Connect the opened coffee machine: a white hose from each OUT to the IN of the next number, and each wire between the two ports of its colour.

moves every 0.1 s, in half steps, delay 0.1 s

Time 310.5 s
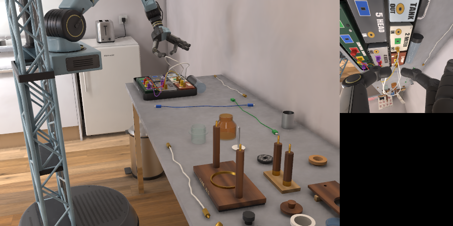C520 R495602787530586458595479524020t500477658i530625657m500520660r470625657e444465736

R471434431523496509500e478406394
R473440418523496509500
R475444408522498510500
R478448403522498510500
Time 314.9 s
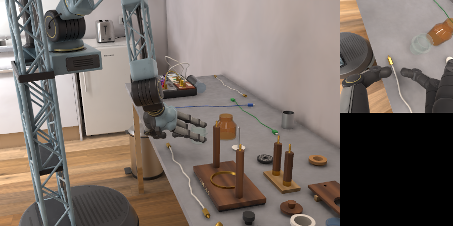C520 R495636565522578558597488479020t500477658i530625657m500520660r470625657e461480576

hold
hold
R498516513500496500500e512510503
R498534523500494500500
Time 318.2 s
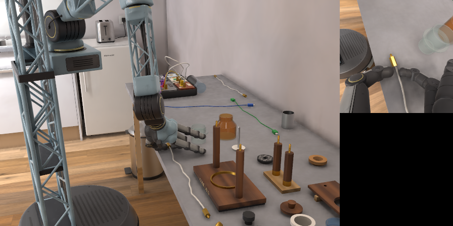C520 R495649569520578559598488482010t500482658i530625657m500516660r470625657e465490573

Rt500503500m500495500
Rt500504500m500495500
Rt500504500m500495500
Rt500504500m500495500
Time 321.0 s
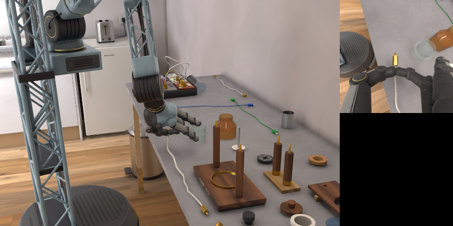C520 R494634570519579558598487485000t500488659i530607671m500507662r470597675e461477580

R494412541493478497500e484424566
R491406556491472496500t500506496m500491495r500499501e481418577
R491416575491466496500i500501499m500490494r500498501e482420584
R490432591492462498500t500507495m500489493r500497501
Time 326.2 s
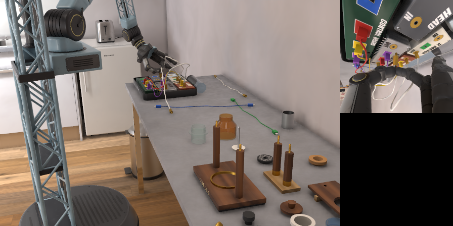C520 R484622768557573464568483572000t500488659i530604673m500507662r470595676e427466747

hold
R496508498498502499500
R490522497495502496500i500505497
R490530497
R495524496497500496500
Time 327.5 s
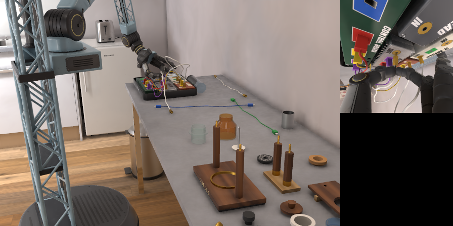C520 R483629766559571461568483571000t500488659i530609670m500507662r470597675e426472752

R502498505506498510500
R500498509510496516500t500506496m500491494
R502498510513496519500m500492495r500499500
R504500511515496520500
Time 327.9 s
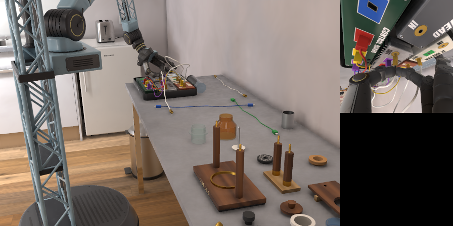C520 R483628768554577466568485572000t500488659i530609670m500507662r470597675e429469749

R502500510512498517500i500499500m500491494
Rt500507496m500489494
Rt500508495m500488493r500499501
Rm500487492
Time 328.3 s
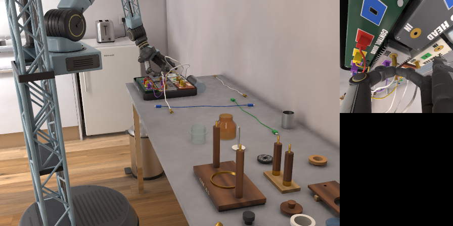C520 R484628769547584472568486572000t500488659i530603673m500507661r470596675e434465743

Rt500509494m500486491
hold
R501504498t500508495m500488493
R501510498t500506496m500490494
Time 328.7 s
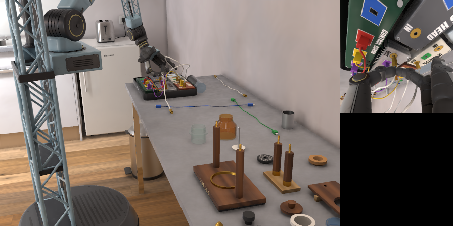C520 R483628769547584472568486572000t500488659i530602674m500507661r470595676e434465743

R501514498m500491495
R501516498t500505497m500492496
R501516498i500508495m500493496r500503499
R501518498i500509494r500505497
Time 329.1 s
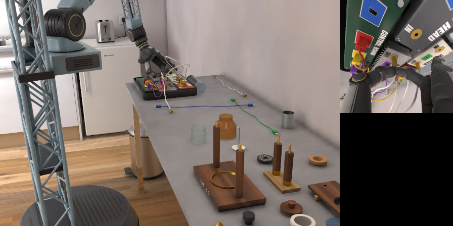C520 R484630769547584472568486572000t500488659i530602674m500507661r470595676e435466743

R501520498t500504498i500509494m500493497r500506497
R500522496i500508495r500507496
R500522496i500508495m500493498r500506497
R502526496r500506497
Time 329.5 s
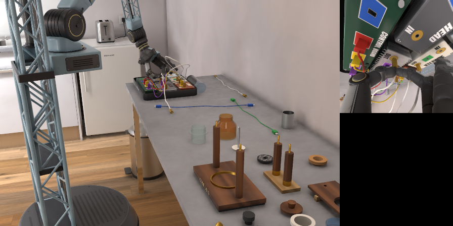C520 R484631769547584472568486572000t500488658i530610669m500508660r470602673e435467744

R502528496i500504497r500505497
R502524496
R502528496m500493499r500502498
R504532497t500503500r500502499e509524513
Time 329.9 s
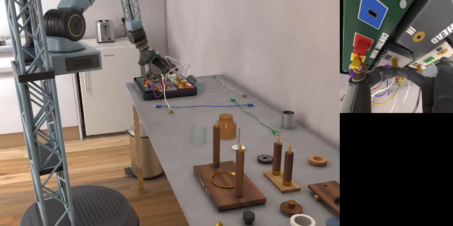C520 R484632769547584472568486572000t500488657i530614666m500508659r470607670e435468745

R502502501i500502498r500502499
hold
hold
hold
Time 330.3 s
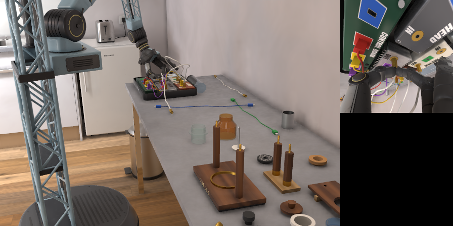C520 R484631769546584472568486572000t500488658i530612668m500507660r470610668e435467744

Ri500505496
hold
hold
R501506498
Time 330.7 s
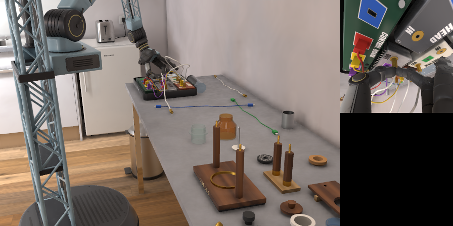C520 R484631769547584472568486572000t500488658i530611668m500507660r470610668e435468744

R501502498
R501500498
R501498498
Rr500501499
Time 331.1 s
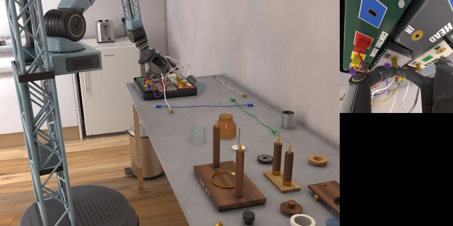C520 R484631769547584472568486572000t500487659i530612668m500507661r470610668e435467744

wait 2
Ri500503497
Rt500502498m500497498r500502499
Rt500496499i500508493m500505499r500508495
Rt500491499m500512499r500512491
Rt500490500m500513500r500511491
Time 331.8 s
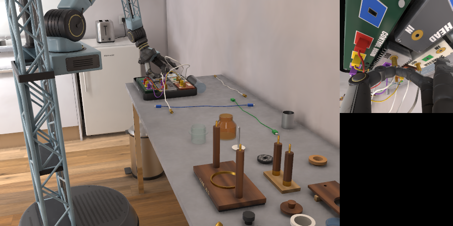C520 R484630769547584472568486572000t500487658i530610669m500507660r470614666e435467744

Ri500507494
hold
Rm500502500
hold
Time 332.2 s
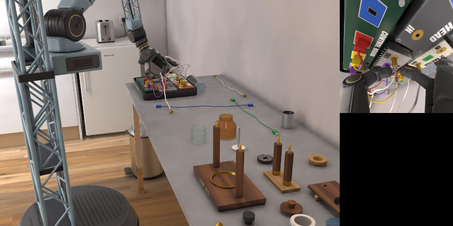C520 R484631769547584472568486572019t500477658i530613666m500520660r470624657e435467744

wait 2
R489490508
R474478523
R460460528502496505500
R457444520504488511500
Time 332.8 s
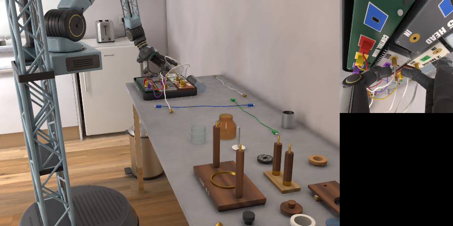C520 R480628772546584472568487572020t500477658i530613666m500520660r470624657e434466743

R460426501506480520500
R461416484507474528500
R466416475505470531500
R472426467505468531500e503426395
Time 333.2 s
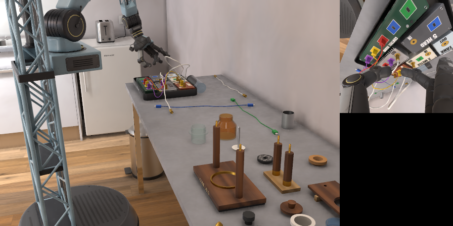C520 R472613772537591482557493582020t500477658i530613666m500521660r470624657e433452730

R477436465504470529500e492436405
R483444461505470527500e493446412
R492460452505468527500e501458419
R503474442504468524500e508468424
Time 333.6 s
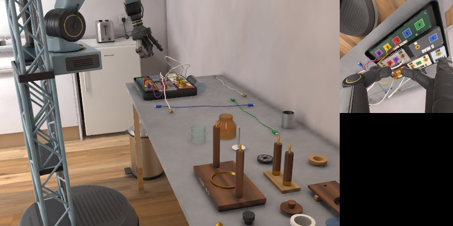C520 R466600765522597492538499592020t500477658i530613666m500521660r470624657e431439710

R507484439505466522500e513476426
R507484439505466522500e518480431
R510484438503468521500e520484434
R508488437501468521500e522490440
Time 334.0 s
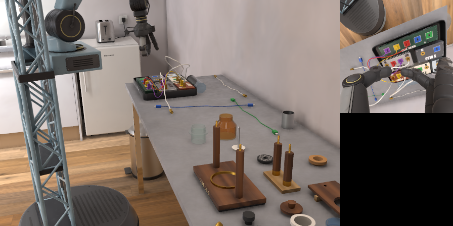C520 R467596753509600499515500599020t500477658i530613666m500521660r470624657e433433695

R510488438500466522500e520494443
R509486435499464521500e519496451
R510486434498464523500e518498458
R508486433496462522500
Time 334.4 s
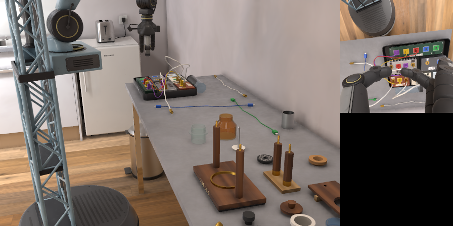C520 R468593740494600499490500599020t500477658i530613666m500521660r470624657e436431683

R511490421495456524500
R515498403492444527500
R519510390490436526500
R523524387490430522500
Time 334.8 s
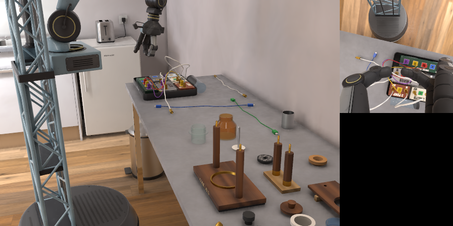C520 R470592722479597491456499590020t500477658i530613666m500521660r470624657e442431674

R523534387490430517500
R523538387488428516500
R523538387485428513500
R520538388484428510500
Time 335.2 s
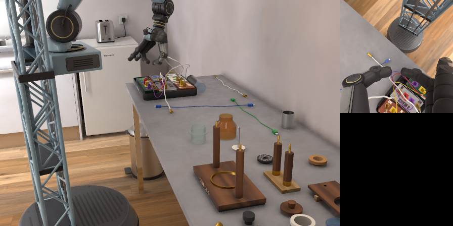C520 R475598698475593473418495557020t500477658i530613666m500521660r470624657e452436668

R519550396485430508500
R518566407486432507500
R514586429487440505500
R509600453490448502500
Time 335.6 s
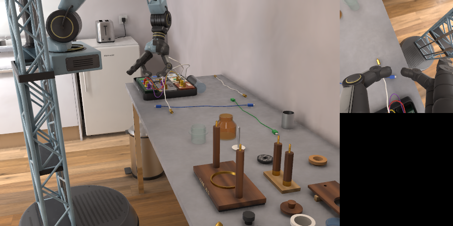C520 R478610677487589455401492513020t500477658i530613666m500521660r470624657e460441668

R507592472493462501500
R503568484496474500500
R503540490498484499500
R500524496499490497500
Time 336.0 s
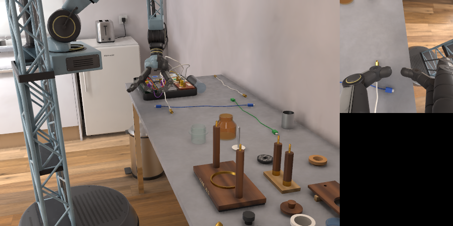C520 R480626672497586450401490489020t500477658i530613666m500521660r470625657e473453677

R501514498499494497500
hold
R500500500500500500500
hold
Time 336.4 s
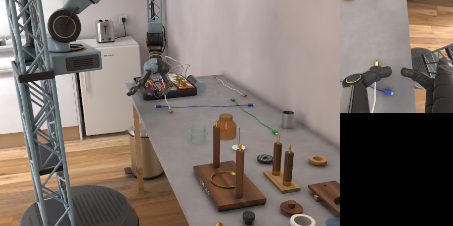C520 R480628671499586449402491485020t500477658i530613666m500521660r470625657e474456681

hold
R506502501500494500500
R513508504500484500500
R524514509500468500500
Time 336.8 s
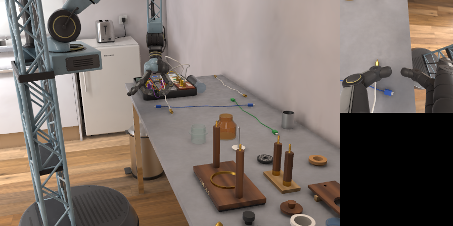C520 R481629671500586449402490483020t500477658i530613666m500521660r470625657e474456681

R535520515500454500500e508516526
R541526517500448500500e511520528
R545530517500448500500e513524528
R541528515501458498500e513524524
